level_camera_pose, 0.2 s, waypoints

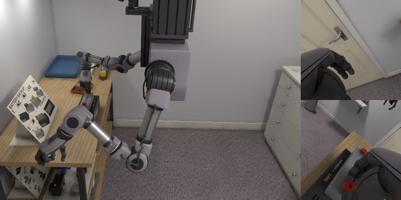R -386 942 1754, 0 100 0, 8 0 -100, 16, tips 15 32 124, 22 64 125, 5 62 125, -12 43 56, -28 40 51. L -368 817 904, 1 100 0, 96 0 27, 60, tips 15 -9 124, 24 -84 125, 5 -84 125, -11 -40 66, -27 -37 59. Base. Camera 1099, 2 50 87, 100 -4 0
R403735688500600500508500400016t500500500i500500500m500500500r500500500l500500500 L408704476501600500596500527060t500500500i500500500m500500500r500500500l500500500 B500500500

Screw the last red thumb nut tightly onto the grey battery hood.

R404736688500600500508500400001t502518494i499488496m500492497
